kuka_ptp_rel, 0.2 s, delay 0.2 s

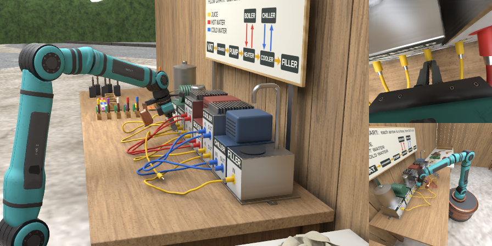R joints -30 8 100 -13 56 -140, 711 329 60, 32 -2 -95, -8 -100 0, 8. Base. Camera 180 -1419 536, 31 92 -24, 95 -32 -1

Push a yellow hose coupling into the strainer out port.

GRIP(24.9)
SET_base({forward -0.3, left 0.0, turn_left 0.03})
